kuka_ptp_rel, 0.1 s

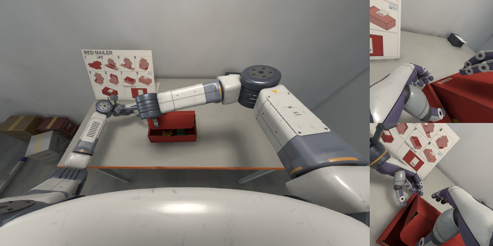R joints 84 0 -99 99 42 -87 98, 487 135 934, 6 0 -100, 99 10 6, 96, tips 14 -11 123, 21 106 124, 4 106 125, -13 106 122, -28 105 102. L joints 20 32 -12 81 92 -68 5, 547 189 859, -29 -82 -49, -95 28 11, 67, tips 17 -5 125, 21 -88 126, 4 -87 125, -12 -88 122, -27 -89 109. Torso joints 707. Base. Head 0 56. Camera 120 0 1406, 56 0 -83, 0 -100 0

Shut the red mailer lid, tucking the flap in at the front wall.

R: PTP_REL {A1 -0.78, A2 -0.33, A3 -0.42, A4 -0.73, A5 -0.23, A6 0.29, A7 -0.08}
R: SET_thumb({thumb_x 0.5, thumb_y -1.0, thumb_z -1.0})
L: PTP_REL {A1 -0.01, A2 -0.08, A3 -0.02, A4 -0.23, A5 0.01, A6 0.02, A7 -0.23}
L: GRIP(65.6)
SET_torso({t1 1.3})
